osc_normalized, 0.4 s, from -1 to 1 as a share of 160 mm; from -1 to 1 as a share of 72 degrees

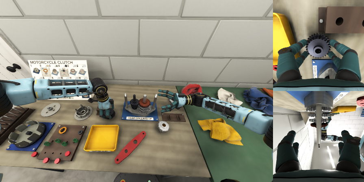R 490 -174 120, 8 99 -9, -100 8 0, 112, tips 19 -66 131, 19 66 131, -19 66 131, -19 -66 131. L 467 165 48, 0 0 -100, 100 -8 0, 56, tips 19 35 131, 19 -37 131, -19 -37 131, -19 36 131. Base. Head -2 45. Camera 136 -4 561, 71 -3 -70, -4 -100 0

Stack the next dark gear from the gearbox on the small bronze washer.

[0.000, 0.000, 0.000, 0.000, 0.000, 0.000, -0.99, 0.000, 0.000, 0.000, 0.000, 0.000, 0.000, 0.000, 0.000, 0.000, 0.000, 0.000, 0.000, 0.008, -0.071, 0.331, 0.000, 0.000, 0.000, -0.43, 0.000, 0.068, 0.001, 0.000, -0.062, 0.001, 0.000, -0.060, 0.001, 0.000, 0.073, 0.000, 0.000, 0.000, 0.000, 0.000, 0.000]
